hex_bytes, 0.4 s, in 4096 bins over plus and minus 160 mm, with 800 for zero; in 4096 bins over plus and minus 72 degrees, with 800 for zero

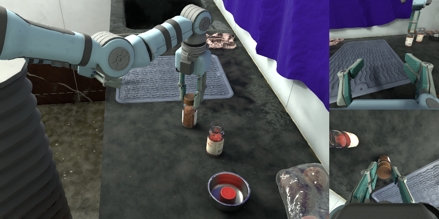R 77 542 751, 0 100 0, -87 0 49, 37. L -141 586 946, 97 21 -14, -15 0 -99, 100. Camera 647, 0 62 79, 100 0 0

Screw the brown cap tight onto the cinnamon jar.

7FC8008237FE8027F78138008008008008008002B2
